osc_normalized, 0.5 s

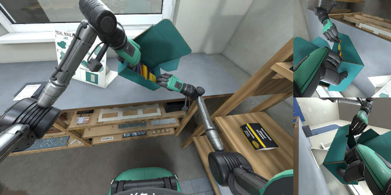R 589 -104 866, 65 67 -36, -21 61 76, 4, tips 15 35 123, 20 53 126, 5 55 126, -12 57 120, -27 55 109. L 553 61 1024, 69 34 -63, 2 87 49, 5, tips 15 -34 124, 21 -55 123, 5 -54 125, -12 -55 121, -27 -55 109. Base. Head -4 40. Camera 154 -5 1256, 64 -5 -76, -6 -100 1

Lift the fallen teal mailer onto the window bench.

[0.007, 0.041, 0.009, 0.120, 0.033, 0.025, 1.00, 0.000, 0.000, 0.000, 0.000, 0.000, 0.000, 0.000, 0.000, 0.000, 0.000, 0.000, 0.000, 0.000, 0.000, 0.000, 0.004, -0.038, 0.093, 0.126, 0.031, 0.025, 0.99, 0.000, 0.000, 0.000, 0.000, 0.000, 0.000, 0.000, 0.000, 0.000, 0.000, 0.000, 0.000, 0.000, 0.000, 0.000, 0.000, 0.000, 0.000, 0.000, 0.000]
